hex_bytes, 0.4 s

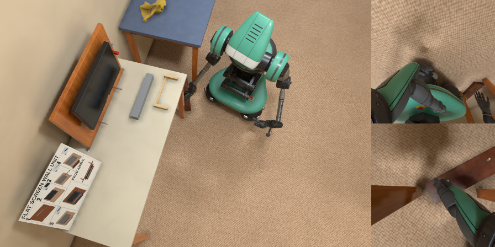R -5 2171 1019, 18 68 -70, -54 67 51, 29, tips 55 104 74, 26 143 97, 4 153 102, -17 145 97, -40 123 85. L 552 2022 794, -79 27 56, -29 -96 6, 96, tips 15 12 123, 21 -106 124, 4 -106 125, -13 -106 122, -28 -104 102. Base. Camera 2302, -2 93 36, 100 2 0

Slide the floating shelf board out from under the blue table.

80297871478182180EB01800800800800800800800800800800800800800800800800800800800800800000800800800800800800800800800800800800800800800800800800
